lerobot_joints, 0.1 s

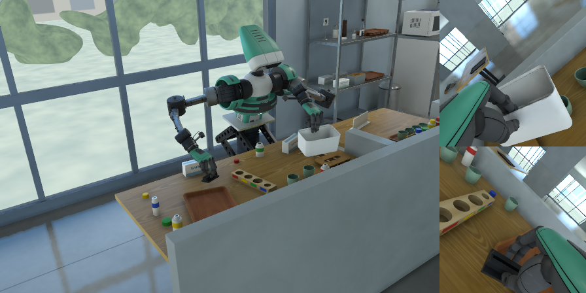R joints 118 109 -113 91 123 -42 -52, 451 -577 73, 22 6 -97, 94 26 23, 19, tips 15 28 124, 24 62 126, 6 63 126, -10 41 57, -22 41 51. L joints 87 15 -63 99 31 -91 59, 591 -57 206, 21 -3 -98, -97 15 -21, 0, tips 12 -41 123, 22 -52 126, 6 -55 125, -10 -41 57, -22 -41 51. Torso joints 161. Base. Camera 1889 -1398 913, -78 48 -39, 54 84 -6
{"right_j1.pos": 118.0, "right_j2.pos": 109.0, "right_j3.pos": -112.6, "right_j4.pos": 90.6, "right_j5.pos": 123.0, "right_j6.pos": -42.2, "right_j7.pos": -52.4, "right_grip.pos": 20, "right_thumb_x.pos": 14.6, "right_thumb_y.pos": 28.2, "right_thumb_z.pos": 124.2, "right_index_x.pos": 24.1, "right_index_y.pos": 62.1, "right_index_z.pos": 125.5, "right_middle_x.pos": 6.1, "right_middle_y.pos": 62.9, "right_middle_z.pos": 125.6, "right_ring_x.pos": -9.8, "right_ring_y.pos": 41.5, "right_ring_z.pos": 56.7, "right_little_x.pos": -21.8, "right_little_y.pos": 41.3, "right_little_z.pos": 51.2, "left_j1.pos": 86.6, "left_j2.pos": 14.8, "left_j3.pos": -63.4, "left_j4.pos": 99.1, "left_j5.pos": 31.1, "left_j6.pos": -90.5, "left_j7.pos": 58.6, "left_grip.pos": 0, "left_thumb_x.pos": 11.9, "left_thumb_y.pos": -41.2, "left_thumb_z.pos": 123.1, "left_index_x.pos": 21.8, "left_index_y.pos": -52.0, "left_index_z.pos": 125.8, "left_middle_x.pos": 6.2, "left_middle_y.pos": -55.2, "left_middle_z.pos": 125.3, "left_ring_x.pos": -10.2, "left_ring_y.pos": -41.4, "left_ring_z.pos": 56.8, "left_little_x.pos": -21.6, "left_little_y.pos": -41.2, "left_little_z.pos": 51.1, "t1.pos": 161.4, "forward.pos": 0.0, "left.pos": 0.0, "turn_left.pos": 0.0}

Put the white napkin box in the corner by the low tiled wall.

{"right_j1.pos": 115.8, "right_j2.pos": 103.9, "right_j3.pos": -112.2, "right_j4.pos": 93.6, "right_j5.pos": 118.3, "right_j6.pos": -35.0, "right_j7.pos": -42.1, "right_grip.pos": 5, "right_thumb_x.pos": 15.7, "right_thumb_y.pos": 42.4, "right_thumb_z.pos": 120.3, "right_index_x.pos": 22.9, "right_index_y.pos": 54.5, "right_index_z.pos": 123.4, "right_middle_x.pos": 5.4, "right_middle_y.pos": 55.5, "right_middle_z.pos": 122.3, "right_ring_x.pos": -10.6, "right_ring_y.pos": 42.2, "right_ring_z.pos": 56.0, "right_little_x.pos": -21.5, "right_little_y.pos": 41.4, "right_little_z.pos": 51.0, "left_j1.pos": 88.4, "left_j2.pos": 18.1, "left_j3.pos": -61.4, "left_j4.pos": 95.6, "left_j5.pos": 32.1, "left_j6.pos": -87.3, "left_j7.pos": 55.0, "left_grip.pos": 0, "left_thumb_x.pos": 23.2, "left_thumb_y.pos": -70.2, "left_thumb_z.pos": 108.0, "left_index_x.pos": 19.4, "left_index_y.pos": -34.7, "left_index_z.pos": 117.6, "left_middle_x.pos": 4.8, "left_middle_y.pos": -37.4, "left_middle_z.pos": 114.5, "left_ring_x.pos": -10.4, "left_ring_y.pos": -41.6, "left_ring_z.pos": 56.7, "left_little_x.pos": -21.5, "left_little_y.pos": -42.1, "left_little_z.pos": 51.2, "t1.pos": 159.7, "forward.pos": 0.0, "left.pos": -0.1, "turn_left.pos": 0.0}
